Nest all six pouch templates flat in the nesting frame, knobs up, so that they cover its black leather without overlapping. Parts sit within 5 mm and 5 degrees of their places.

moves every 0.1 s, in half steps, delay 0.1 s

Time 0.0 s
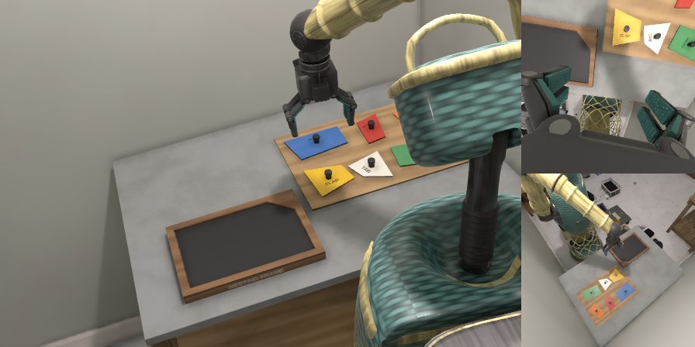C539 R501706538500600500599500513112e575586466

hold
B500500506
B500500520
R497500499 B500500537
B500500552
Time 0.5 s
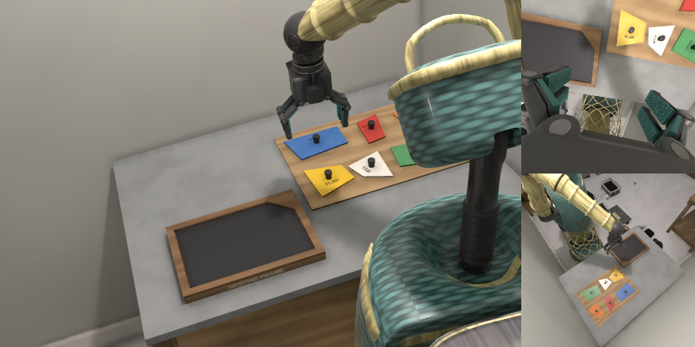C539 R496706536499600500598501517112e573586467

R495500498 B500500559
B500500559
B500500552
B500500538
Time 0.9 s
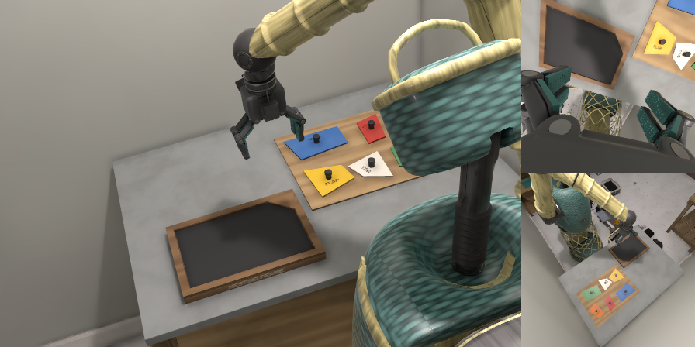C539 R468706523500600500594500535112e556586470

R503500501 B500500519
hold
R505500502
hold
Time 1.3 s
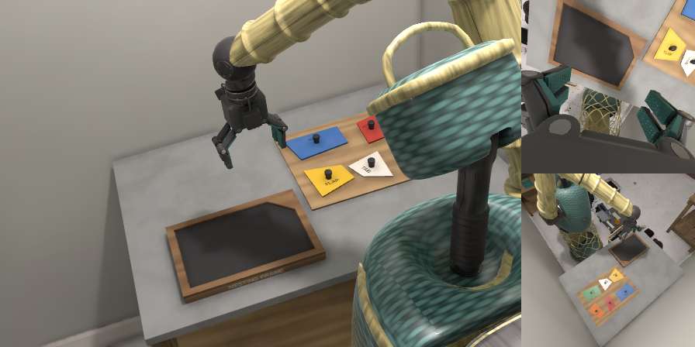C539 R464706521500600500592500538112e553586470

hold
hold
hold
R507502506500500500460
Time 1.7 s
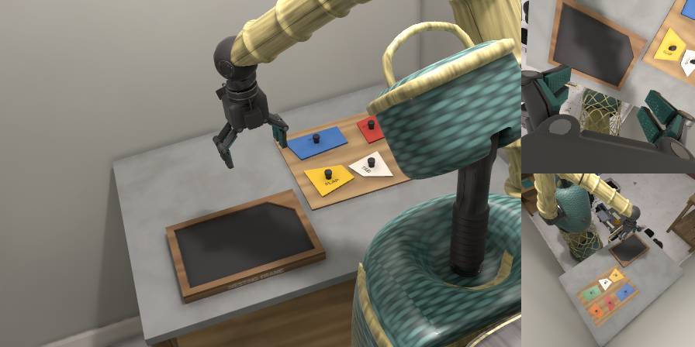C539 R464707521500600500592500538112e554586470

R515508516500502500460
R531514531500504500460
R545522545500504500460
R563528561500506500468
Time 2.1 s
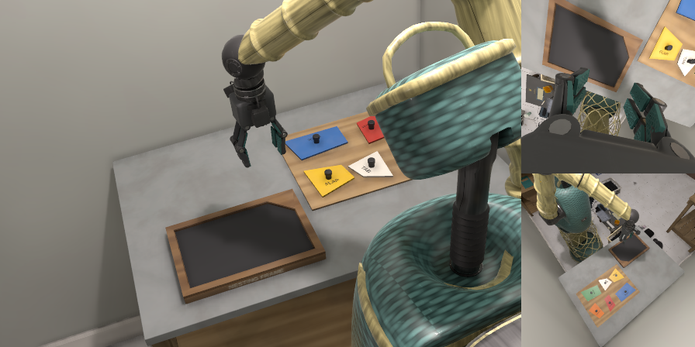C539 R469709526500600500593500537064e555586472

R575536576500508500500
R581538582500508500500
R581540582500506500500e539516551
R581538580502508499500e539518551
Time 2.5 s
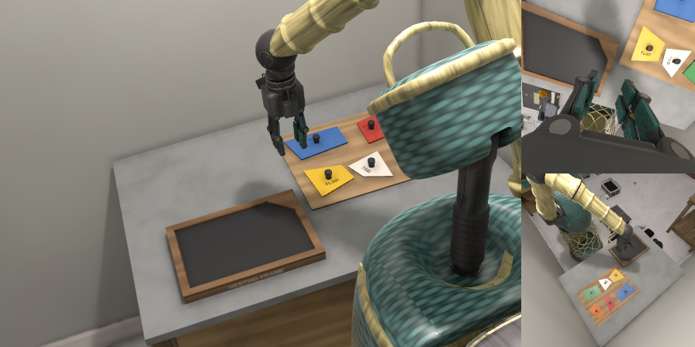C539 R487718544499600499595501531040e564589484

R583538579502508499500e536520548
R581538582502508499500e533520547
R581538582502508499500
R581538582501508497500
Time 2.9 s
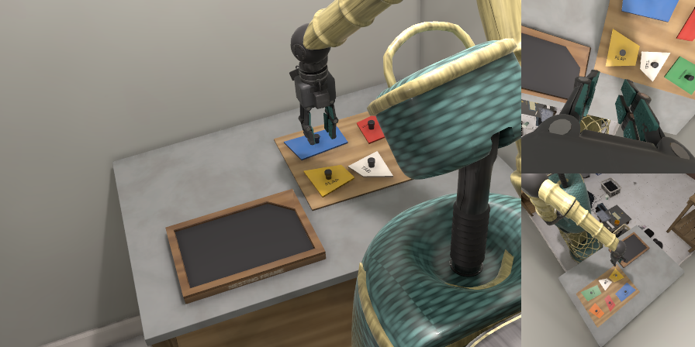C539 R505726562499600500597501526040e573594495

R581540580501508497500
R581538580500508500500
R581538582500508500500
R581538582502506499500e540538549
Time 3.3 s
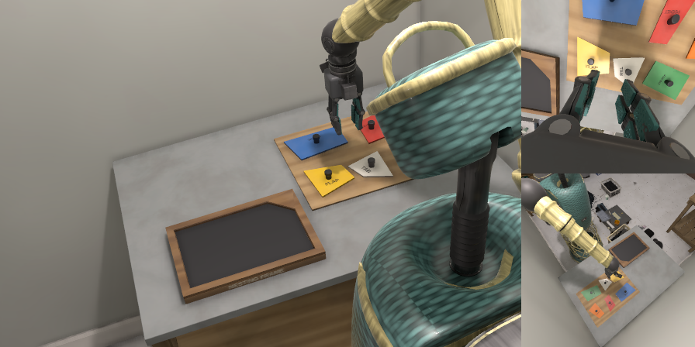C539 R520733577499600499598501520040e578599503

R579538581502506499500e540540549
R579538581502508499500e538542547
R581538582502508499500
R581540580502508499500
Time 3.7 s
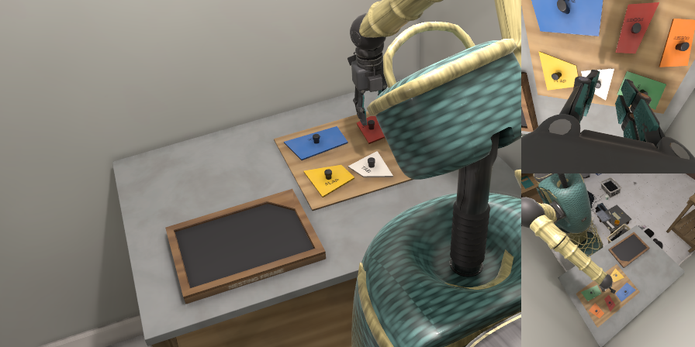C539 R538742595500600499599501515040e587608514

R581538580502508499500
R579538581502508499500
R579538581502508499500
R571534573502508499500e533552541
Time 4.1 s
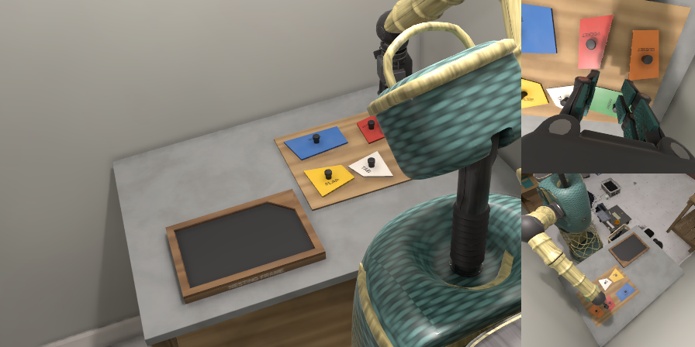C539 R556750612500600499600500509040e595619524

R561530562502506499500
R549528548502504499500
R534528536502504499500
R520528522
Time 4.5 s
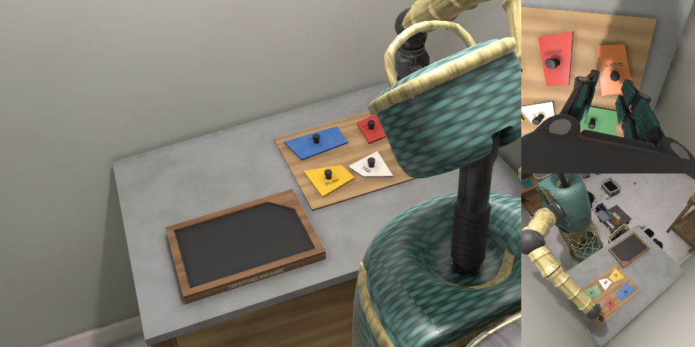C539 R568757625500600499600500505040e601629532

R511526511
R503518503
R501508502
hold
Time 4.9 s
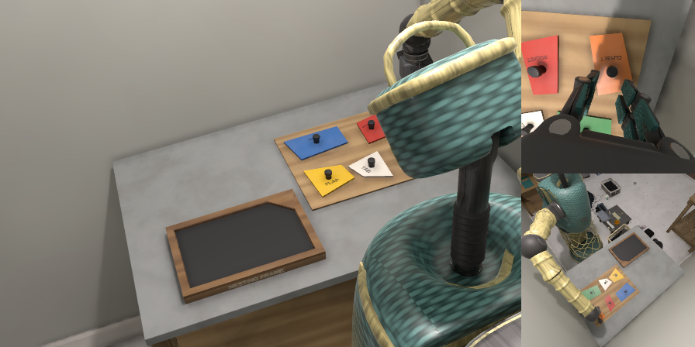C539 R570762627500600500600500504040e602634535

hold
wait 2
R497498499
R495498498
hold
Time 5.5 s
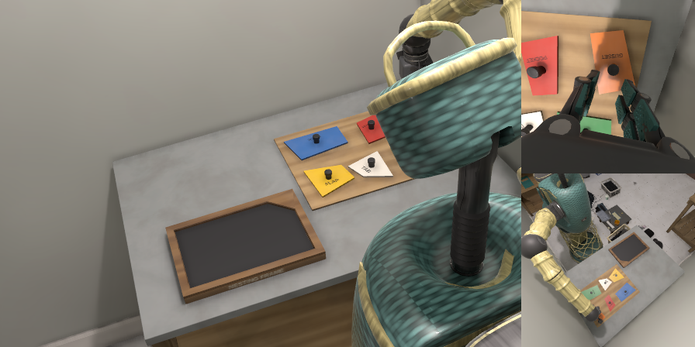C539 R570762627500600500600500504040e602634535

hold
hold
R501498508
R500498517
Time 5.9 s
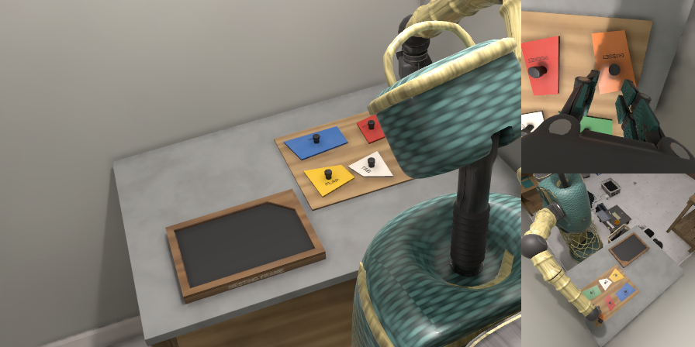C539 R570762627500600500600500504040e601634535

R498500529
R498500533
R498498529
R498498516
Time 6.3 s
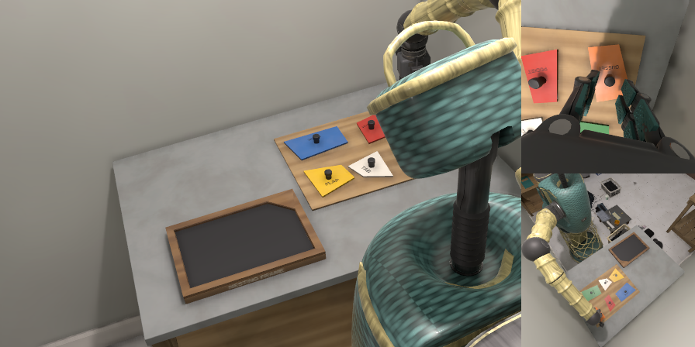C539 R570762634500600500600500504040e600638537

hold
R500498500
hold
hold
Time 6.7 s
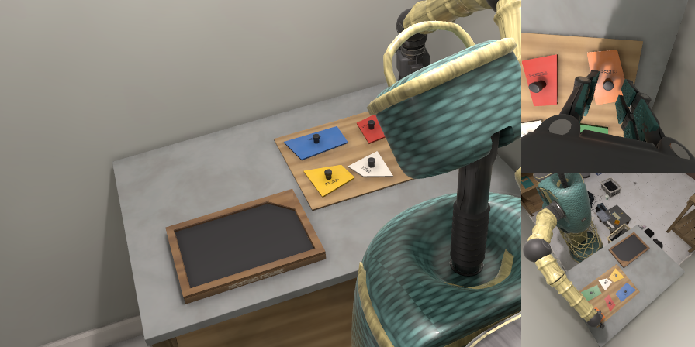C539 R570762635500600500600500504040e600640538

hold
R500508500
R500518500
R500526500
R500526500
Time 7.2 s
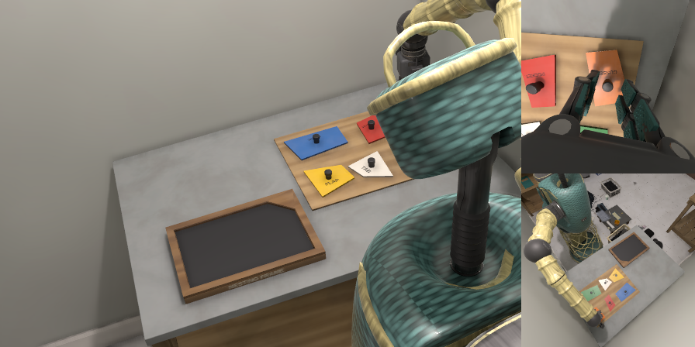C539 R570764635500600500600500504040e600641539

R499520498
R499512498
R499506498
hold
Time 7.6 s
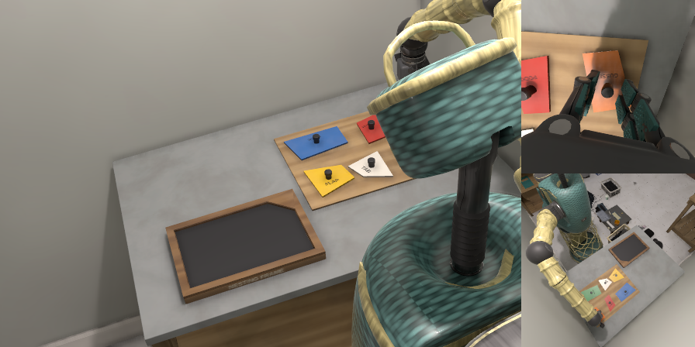C539 R570769635500600500600500504040e599643540

hold
R500498500500500500460
hold
hold
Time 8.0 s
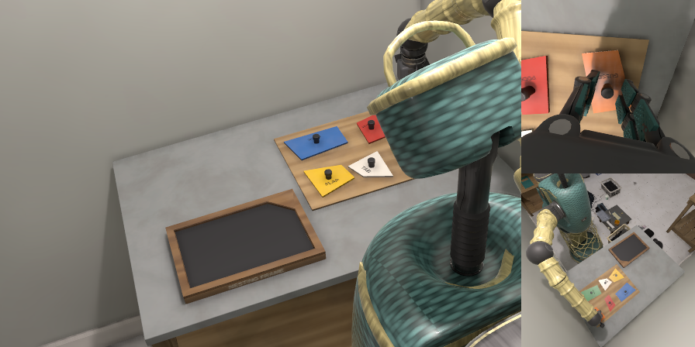C539 R570769635500600500600500504039e599643540

hold
hold
hold
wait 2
R499480498
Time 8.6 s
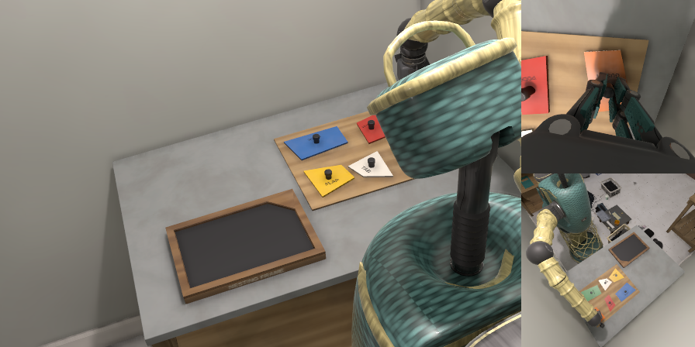C539 R570769635500600500600500504015e599643540

R497462497
R489444494e504470483
R479438485e500466483
R462444474
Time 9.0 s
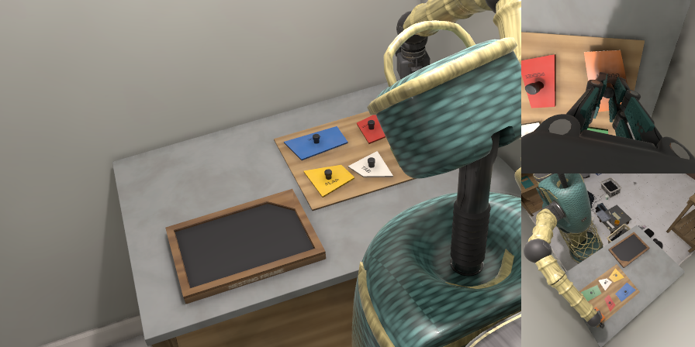C539 R570763635500600500600500504015e600639538

R443458460499502498500
R422478443
R405492432498504501500
R398498426
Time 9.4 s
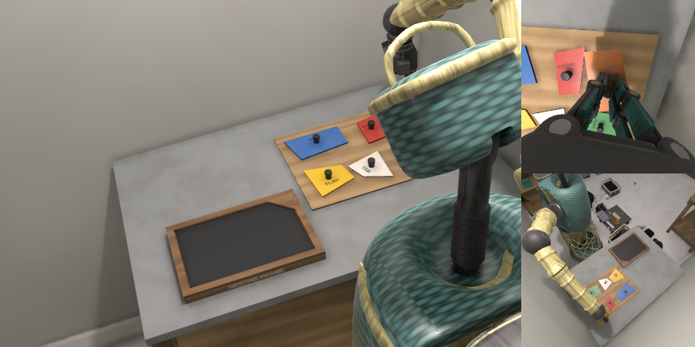C539 R555754624500600500600500503015e591628531

R398498426500502500500e445468474
R398498426500502500500
R398498426498504501500
R398498426
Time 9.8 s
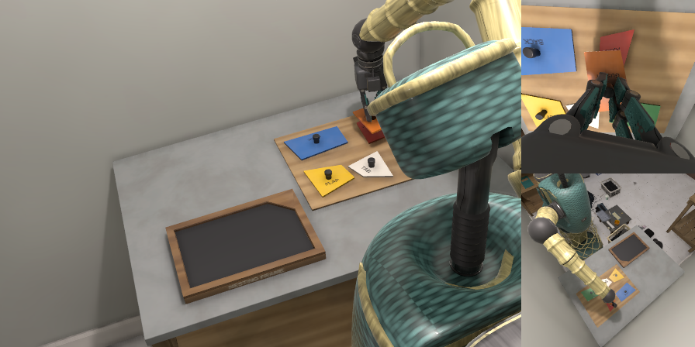C539 R536754611500600500600500501015e581622526

R398498426500502500500
R398498426500502500500
R398498426
R399498428498502501500e438488468
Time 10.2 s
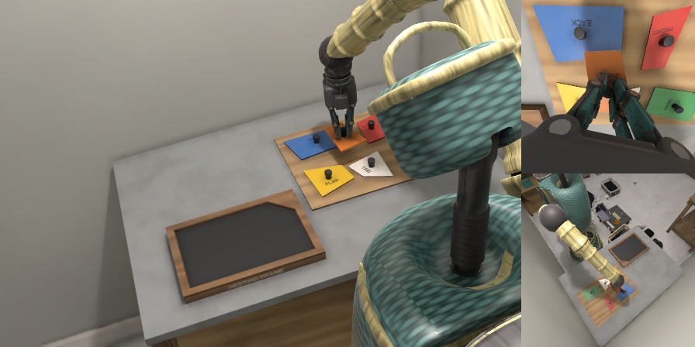C539 R514754595501600500600499499015e565617519

R399498428499504503500e438490468
R398500426e435492465
R398500426500502500500e433496462
R398498426500502500500e433498460
